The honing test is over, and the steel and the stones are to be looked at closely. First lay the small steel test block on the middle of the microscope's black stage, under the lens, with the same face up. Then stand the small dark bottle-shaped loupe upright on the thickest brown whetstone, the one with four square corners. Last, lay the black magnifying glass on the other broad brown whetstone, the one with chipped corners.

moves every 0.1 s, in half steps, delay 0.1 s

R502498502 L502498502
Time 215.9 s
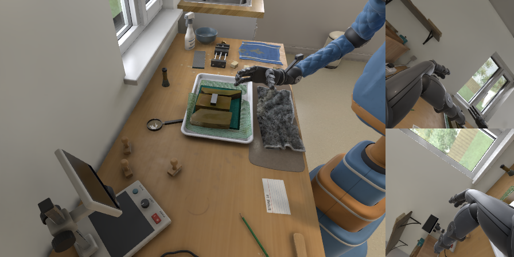C546 R556606415452486414413495549096t517487622i529606624m506607625r482607621e665589470 L613597295469491595590528532096t517513622i529394624m506393625r482393621e721588264

Rm500498500
Rm500481499r501490501
Rm500456486r504458495
Ri500499500m500445464r505437468
Rm500458457r504449448
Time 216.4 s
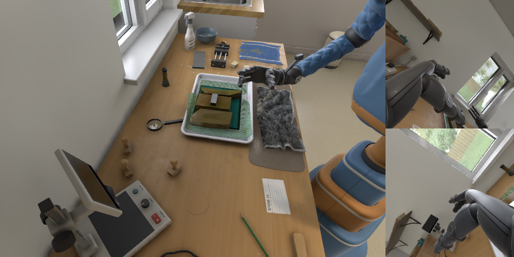C546 R556606415452486414413495549080t517487622i529605624m506562610r486563614e665589470 L613597295469491595590528532096t517513622i529394624m506393625r482393621e721588264

Rm500481469r501477454
hold
Rm500499494r500500492
Ri500499501m500500495
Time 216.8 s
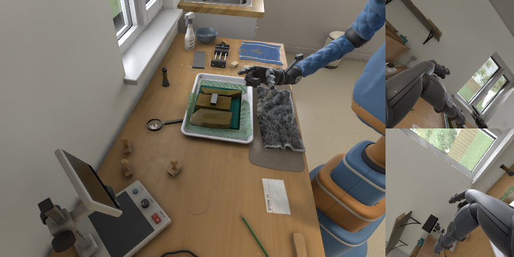C546 R556606415452486413413495549070t517487622i529605624m506544579r487540569e665589470 L613597295469491595590528532096t517513622i529394624m506393625r482393621e721588264

R497502508504500498500t500506502i499489502
R491512521507498495500t500511502i498484502
R484522534513498492500t500512501i499487500
R481526543517498490500t500511500i499491499
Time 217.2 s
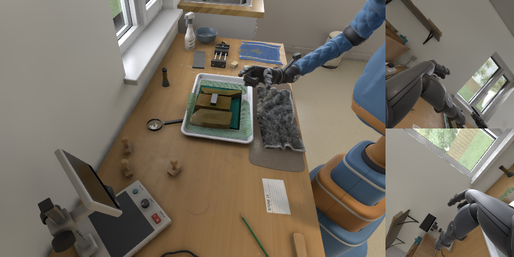C546 R554609417452491413412496548056t517495624i528592626m506544575r487540567e663588472 L613597295469491595590528532096t517513622i529394624m506393625r482393621e721588264

R478532549521496487500t500510500i499490500
R475536554524496485500t500512500i500495500
R471538558528496482500t500511500i500495500
R470540560530496480500t500500499i500499500
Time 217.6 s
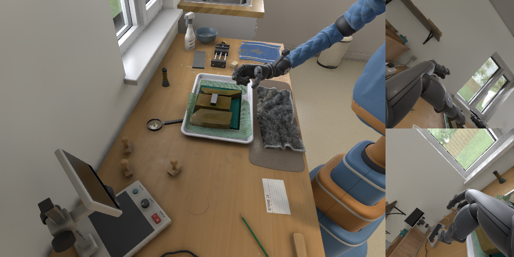C546 R548617428455511411411497545038t517509624i527582625m506544575r487540567e657582480 L613597296469491595590528532096t517513622i529394624m506393625r482393621e721588264

R469538558530496480500t500509499i499486498m500500499r500500499
R471538556530496480500t499500500i500497500m500500501r500500501
R473536554530496482500t500503500r500500501
R472534552530496482500m500500501
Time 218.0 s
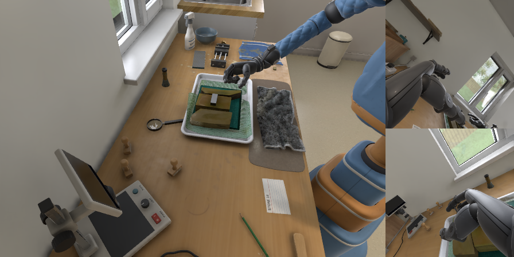C546 R541628442462539416409501541030t517513623i526577625m506544575r487540567e643571491 L613597296469491595590528532096t517513622i529394624m506393625r482393621e721588264

R474534550530496480500
R474532548528496480500r500500499
R478530545526496483500
R479528539526496484500
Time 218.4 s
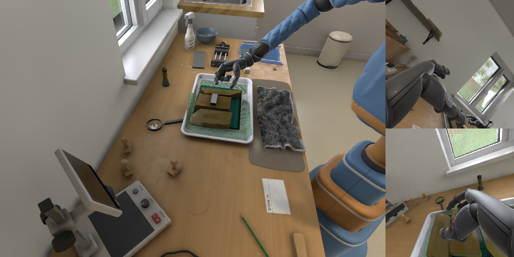C546 R535637453473561426408505538030t517514623i526578625m506544575r487540567e630561496 L613597296469491595590528532096t517513622i529394624m506393625r482393621e721588264

R482522535524496487500
R484520530521496487500
R487516526517498490500
R489512522515498490500
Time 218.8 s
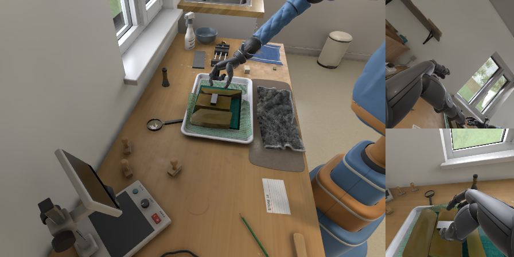C546 R531643460481574436407508537030t517514623i526578625m506544575r487540566e619555496 L613597296469491595590528532096t517513622i529394624m506393625r482393621e721588264

R492510517513498492500
R494508513511498494500
R497504508
R500500502502500498500
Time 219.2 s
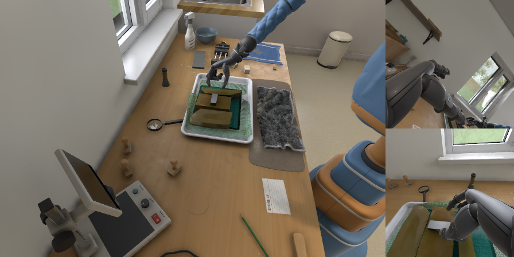C546 R529645464485580441407509536030t517514623i526578625m506544575r487540566e614553495 L613597296469491595590528532096t517513622i529394624m506393625r482393621e721588264

R502498500
hold
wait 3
R504492499
hold
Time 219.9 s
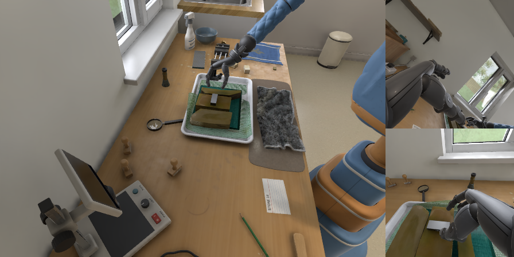C546 R529645464486580442407510537030t517514623i526578625m506544575r487540566e613552495 L613597296469491595590528532096t517513622i529394624m506393625r482393621e721588264

hold
hold
R501506490t500503500i500497500
R500518482t500505500i499495500m500500499
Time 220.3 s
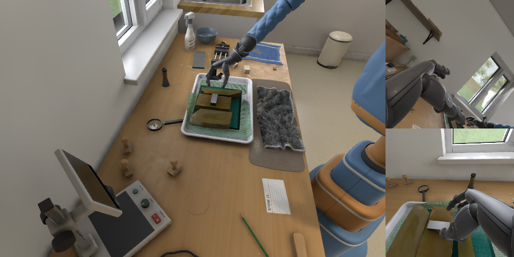C546 R529645464486580442407510537030t517514623i526578625m506544575r487540566e613552495 L613597296469491595590528532096t517513622i529394624m506393625r482393621e721588264

R499524478t501519497i499482496m500500497r500500498
R499526478t500502500i500497500m500500499r500500501
R500526482i501504501m500500501r500500501
R500526486
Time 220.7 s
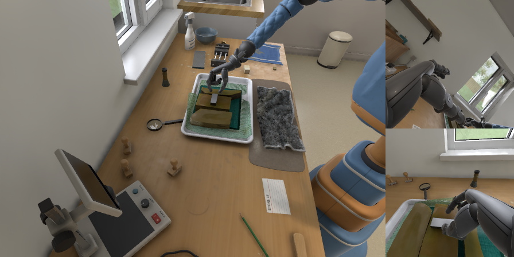C546 R528651459486580441407510536015t517524623i525568624m506544574r487540566e613560492 L613597296469491595590528532096t517513622i529394624m506393625r482393621e721588264

R503524492
R501520496
R502516498
R502510498
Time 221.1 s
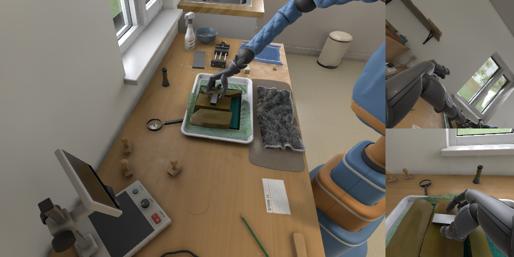C546 R528657457486580442407510536024t517519623i526575625m506544575r487540567e612564490 L613597296469491595590528532096t517513622i529394624m506393625r482393621e721588264

R502504500
hold
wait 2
R502500500
R502504500
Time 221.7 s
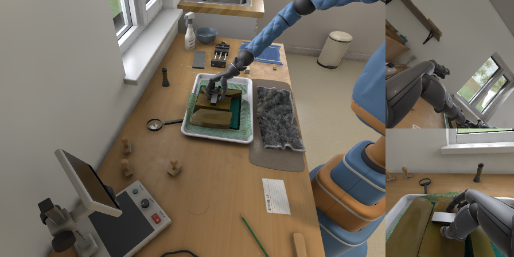C546 R528658457486580442407510537024t517519623i526575625m506544575r487540567e612565490 L613597296469491595590528532096t517513622i529394624m506393625r482393621e721588264

R504506499
R502498500500500500500
R504496499i500501500
hold
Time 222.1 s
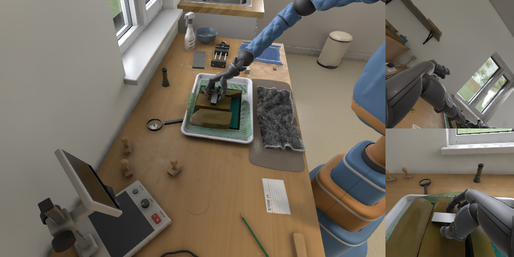C546 R528658457485580441407509537024t517518623i526574625m506544575r487540567e612566489 L613597296469491595590528532096t517513622i529394624m506393625r482393621e721588264

hold
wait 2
Rt500501500i500499500
R504498499t500505500i500495500
hold
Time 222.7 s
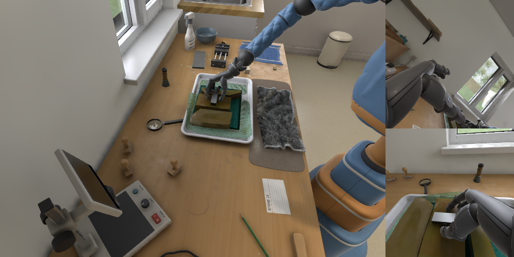C546 R528658457485580441407510537024t517519623i526575625m506544575r487540567e612566489 L613597296469491595590528532096t517513622i529394624m506393625r482393621e721588264

Ri500495500
Rt500503500i500494500
Rt500503500i500495500
Rt499504500i499494500
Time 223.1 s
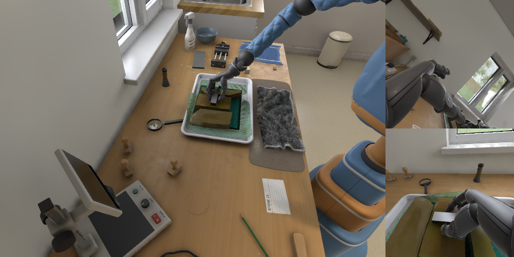C546 R528658457485580441407510537016t517523623i525568625m506544575r487540567e612566490 L613597296469491595590528532096t517513622i529394624m506393625r482393621e721588264

Rt499504500i500499500
Rt499504500
Rt499505500
Rt499505500
Rt499506500
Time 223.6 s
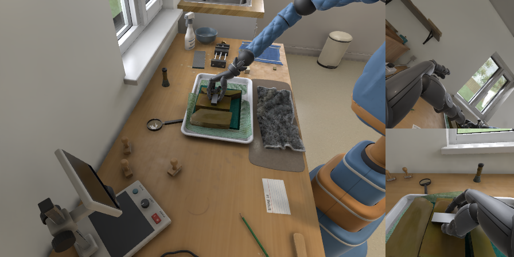C546 R529658457485580441407510537013t517526624i525567625m506544575r487540567e612565490 L613597296469491595590528532096t517513622i529394624m506393625r482393621e721588264

R500498502t499507500
Rt500506498i500494498m500500499
Rt501512496i499487496m500500497r500500497
Rt501518494i498481494
Rt501519494m500500497r500500497
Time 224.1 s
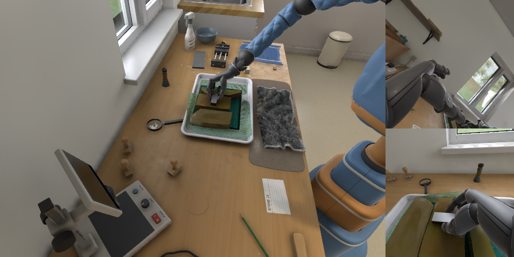C546 R528658457485580441407510537010t517528624i525565625m506544574r487540566e612565490 L613597296469491595590528532096t517513622i529394624m506393625r482393621e721588264

Rm500500497r500500497
Rm500500497r500500497
Rm500500497r500500497
Rm500500497r500500497
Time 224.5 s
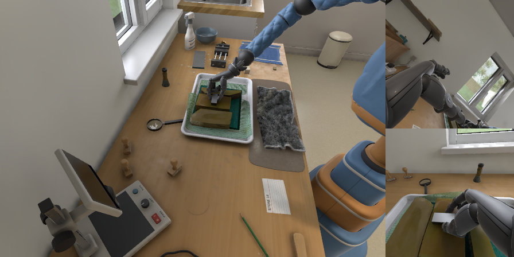C546 R528658457485580441407510537009t517528624i525564625m506544569r487540561e612565490 L613597296469491595590528532096t517513622i529394624m506393625r482393621e721588264

hold
R500484500502498500500i499483494m500500497r500501497 L504496499
R500466500 L504494498
R493446491t504516496i499485495m500500497 L505490495
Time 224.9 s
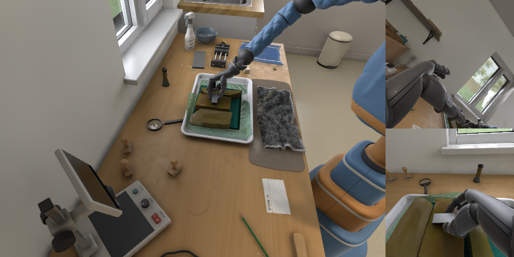C546 R528655457486580442407510536008t514529623i525564625m506544566r487541558e612563491 L613597295469491595591528532096t517513622i529394624m506393625r482393621e722588264

R484436484t505512497i499488496m500501498r500501499 L509486491
R466440468 L512482486
R447456452500498500500t505514496i499486495m500501499r500501499 L512478486
R434474444t505516495i499484494 L512478486
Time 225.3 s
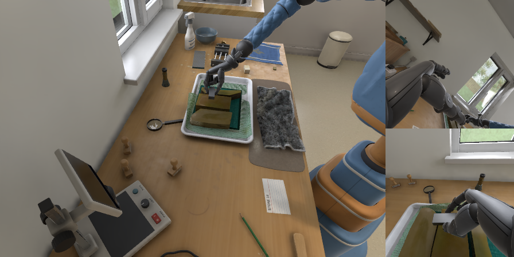C546 R521644450487580442407510535009t515529623i525564625m506545564r487542557e607556491 L615593293469491595590528532096t517513622i529394624m506393625r482393621e724585262

R434486446t505518495i499482494 L512478484
R437492448e449522462 L514478484
R436492446500498502500e456532457 L514476486
R434492444e459542451 L514476484
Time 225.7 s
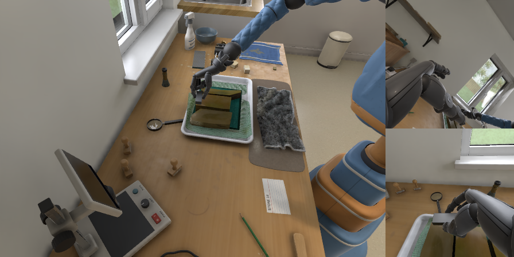C546 R506643438487580442407510535009t516529623i525564625m506545563r486542556e595561483 L617589290469491595591528532096t517513622i529394624m506393625r482393621e726582260

R430492441 L516474482
R425492435500498500500 L516472480
R427490435 L516472482
R433490438500498502500 L516474482
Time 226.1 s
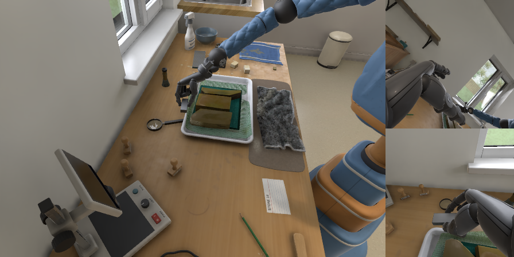C546 R492643427488580442406510534009t516529623i525564625m506545563r486542556e588567473 L620584286469491595590528532096t517513622i529394624m506393625r482393621e729579258

R442492445 L516476484
R451492450 L514476486
R460494455500500502500 L513480488
R467496462 L511482489
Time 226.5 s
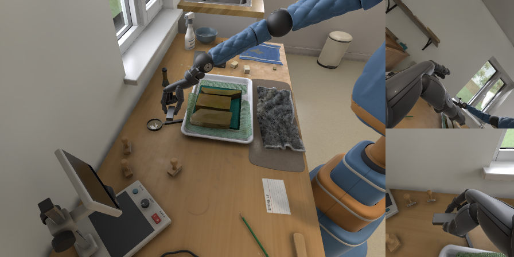C546 R480643414489580442406510533009t516529623i525564625m506545563r486542556e579573457 L622579283469491595590528532096t517513622i529394624m506393625r482393621e731575256

R474496469500498502500 L509486493
R483496474 L507490495
R492496485
hold
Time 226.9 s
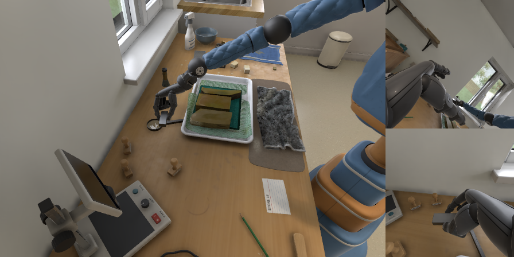C546 R474643408489580442406510531009t516529623i525564625m506545563r486542556e574574445 L623577281469491595590528532096t517513622i529394624m506393625r482393621e733573255

R502496502
Rt506518495i498482493
hold
hold
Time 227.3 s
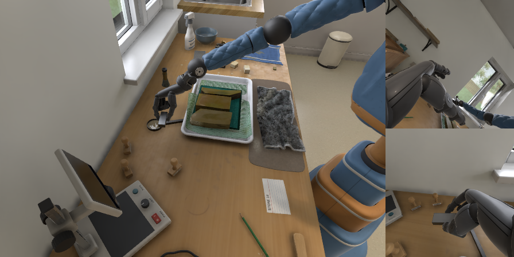C546 R474643407488580442406509532009t517528624i525564625m506545563r486542556e574574444 L623577281469491595590528532096t517513622i529394624m506393625r482393621e733573255

hold
L504496501
R502494502 L506494501
hold
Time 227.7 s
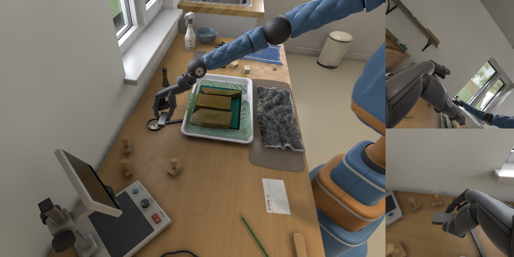C546 R474643408488580442406509532010t517528624i525564625m506545563r486542556e574574444 L624577281469491595590528532096t517513622i529394624m506393625r482393621e733573255

hold
hold
R504494501
hold
Re499504506 Le498508498
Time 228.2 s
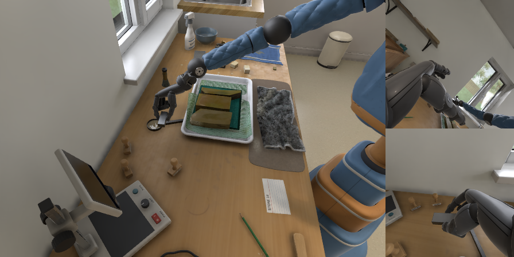C546 R474643408488580442406509532010t517528624i525564625m506545563r486542556e574574444 L624576281469491595590528532096t517513622i529394624m506393625r482393621e733573255

R502494500e498508512 Le499510496
Re498510514 L502496500e501510494
Re500512516 Le501510494
Re500514518 Le501512494
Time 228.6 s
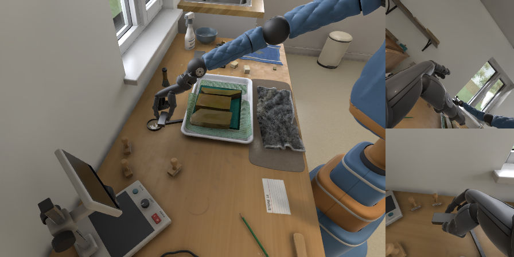C546 R474643408488581442406509532010t517528624i525564625m506545563r486542556e574576446 L624576281469491595590528532096t517513622i529394624m506393625r482393621e734574255

Re501516520 Le501514492
R502492502e499516522 Le501516492
Re499520522 Le503518490
Re499520522 Le503518490
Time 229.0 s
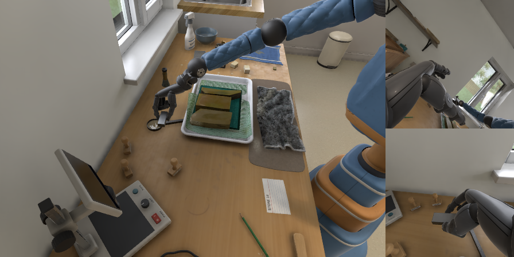C546 R474643408488581442406509532010t517528624i525564625m506545563r486542556e574579451 L624576281469491595590528532096t517513622i529394624m506393625r482393621e734577253

R504494499e499522522 L504496501e503520490
Re497522521 Le502520488
Re497522521 Le500522488
Re496522519 Le500522488
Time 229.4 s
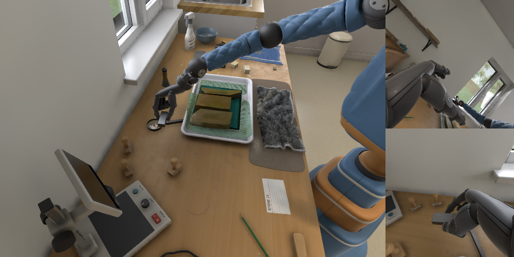C546 R474643408488581442406509532010t517528624i525564625m506545563r486542556e574584457 L624576281469491595590528532096t517513622i529394624m506393625r482393621e736581250

Re496522517 Le500522488
Re496522515 Le498520488
Re496520515 Le498520488
Re496520515 Le498520488
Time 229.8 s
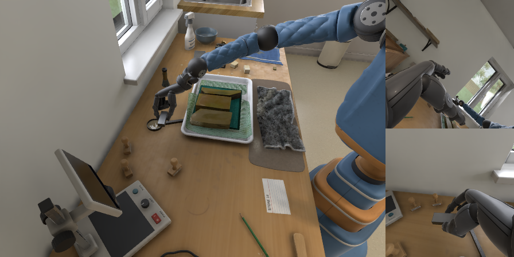C546 R474643408488581442406509532010t517528624i525564625m506545563r486542556e573590462 L624576281469491595590528532096t517513622i529394624m506393625r482393621e736586247

Re494520513 Le498522488
Re494520513 Le498522488
Re493520511 Le496522488
Re495520511 Le496520488
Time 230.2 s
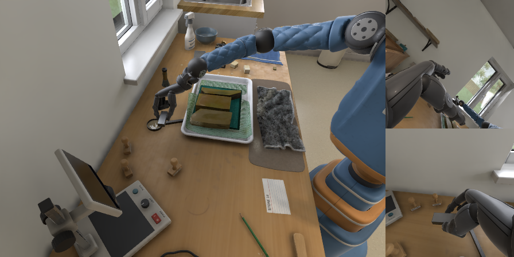C546 R474643408488581442406509532010t517528624i525564625m506545563r486542556e572594466 L624576281469491595591528532096t517513622i529394623m506393625r482393621e737591245

Re495520509 Le496520488
R502496502e495518507 Le497520490
Re495516505 Le497518492
Re495514505 Le497516492
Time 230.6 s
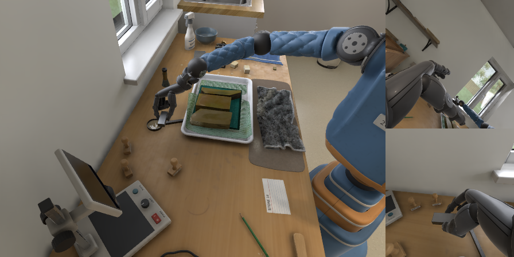C546 R474643408488581442406509532010t517528624i525564625m506545563r486542556e571596468 L624576281469491595591528532096t517513622i529394623m506393625r482393621e737593243

Re494512503 L504500499e495514493
R504498499e496512501 Le495512495
Re496510501 Le496510497
hold
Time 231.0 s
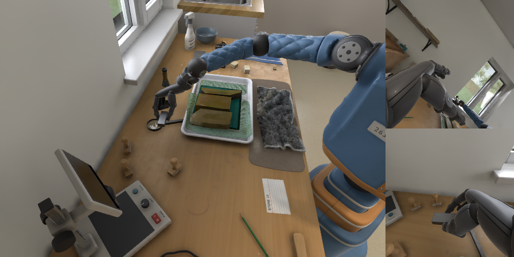C546 R474643408488581442406509532010t517528624i525564625m506545563r486542556e571599469 L624576281469491595591528532096t517513622i529394623m506393625r482393621e736596242

Re496508499 Le496508497
R502496502 L504500501
hold
hold
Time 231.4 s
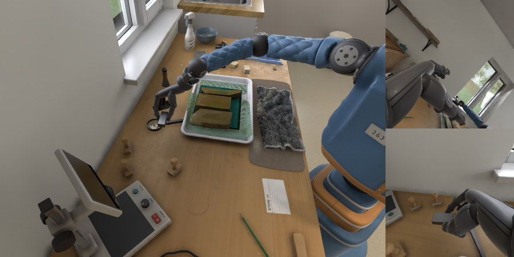C546 R474643408488580442406509532010t517528624i525564625m506545563r486542556e570599470 L624576281469491595590528532096t517513622i529394623m506393625r482393621e736597241

hold
hold
R492498485
R480500468
R474502453500498500500
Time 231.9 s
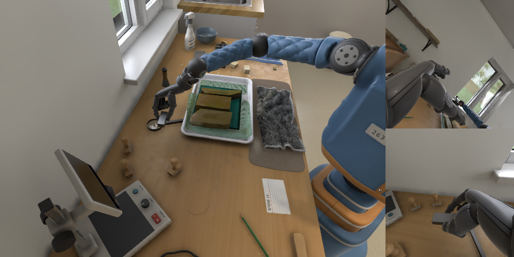C546 R473643406489580442406509532010t517528624i525564625m506545563r486542556e568603466 L624576282469491595590528532096t517513622i529394623m506393625r482393621e736597241

R471502445
R467504432500498500500 L504498499
R468508422500498500500
R470510411500496500500
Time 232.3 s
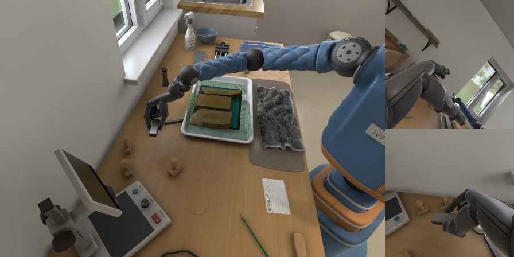C546 R466645394490580441405510530010t517528624i525564625m506545563r486542556e563610455 L624576282469491595590528532096t517513622i529394623m506393625r482393621e736597241

R476512406500496502500
R483514403500496502500
R490516407500496502500
R497516414
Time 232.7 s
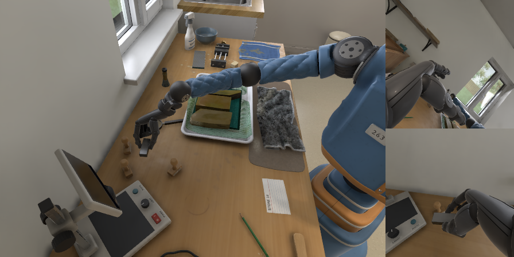C546 R460649371492581441404510527010t517528624i525564625m506545563r486542556e555615431 L623576281469491595590528532096t517513622i529394624m506393625r482393621e736597241

R502516421500498500500
R505514431500496500500
R508514440e495496448
R509512448498498502500
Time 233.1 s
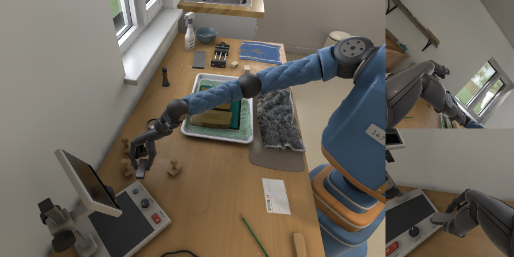C546 R460653356493581441404510524010t517528624i525564625m506545563r486542556e554616421 L624577281469491595590528532096t517513622i529394623m506393625r482393621e736597241

R508508457498498502500
R510508466500498500500
R507502475500498500500
R504498487
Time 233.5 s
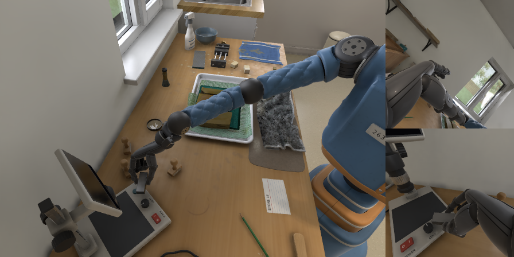C546 R462656345494581441403510523010t517528624i525564625m506545563r486542556e554616412 L624577281469491595590528532096t517513622i529394623m506393625r482393621e736597241

hold
hold
R502496504
hold
hold
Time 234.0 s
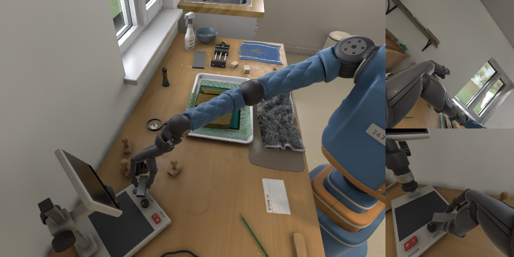C546 R462656344494581441403510522010t517528624i525564625m506545563r486542556e554616412 L624577281469491595590528532096t517513622i529394623m506393625r482393621e736597241

R502494502t503519494
Re496502497 L504496501e498504498
R502494502e494508501 Le498508496
R502494502e492514503 Le498510496
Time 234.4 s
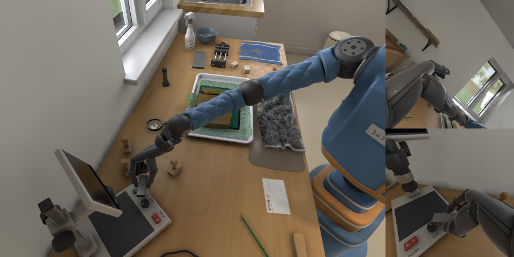C546 R462656344494581441403510523009t516528624i525564625m506545563r486542556e554616412 L624576281469491595590528532096t517513622i529394623m506393625r482393621e736597241

Re491518505 L504496501e497510494
Re489522506 Le497512494
Re489526507 Le495514495
R502492502e487528508 Le495514493
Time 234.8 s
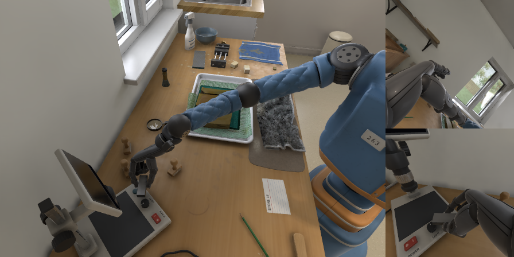C546 R462656344494581441403509522009t516528623i525564625m506545563r486542556e552622415 L623576281469491595591528532096t517513622i529394623m506393625r482393621e736599240

Re485532508 Le495514493
Re485532506 Le497514494
Re484532504 Le497512494
Re484532504 L506496503e498508496
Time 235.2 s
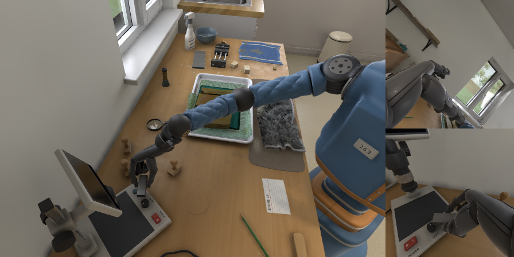C546 R462656344494581441403509523009t516528623i525564625m506545563r486542556e549628417 L623576281469491595591528532096t517513622i529394623m506393625r482393621e736600239

Re482532502 Le498502498
R502494502e482532502 Le500498500
Re484530500 Le500502502
Re484526498 L506498501e498506500
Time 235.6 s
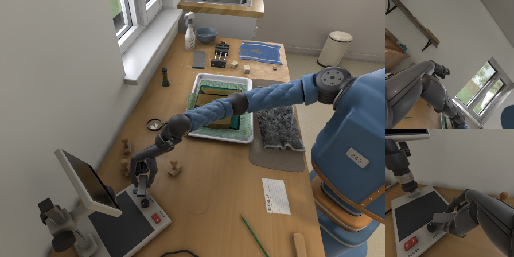C546 R462656344494581441403509523009t516528623i525564625m506545563r486542556e545637419 L623576281469491595590528532096t517513622i529394623m506393625r482393621e736600239

R502496500t505518494e485524496 Le496510501
Re487522496 L506500501e496512501
Re489518495 L506500501e496512501
R502496502e491514495 Le496510499
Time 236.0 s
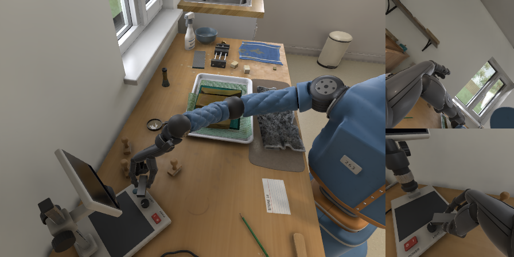C546 R462656344494580441403509522009t517528623i525564625m506545563r486542556e543641420 L623576281469491595590528532096t517513622i529394623m506393625r482393621e736601240

R502498502e493510495 L504500501
hold
hold
hold
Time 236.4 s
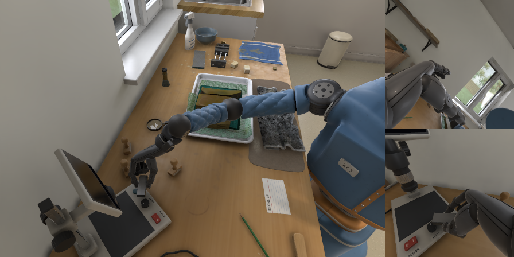C546 R462656344494580441403509522010t517528623i525564625m506545563r486542556e541643420 L623576281469491595590528532096t517513622i529394623m506393625r482393621e735603240

hold
hold
hold
R494498487
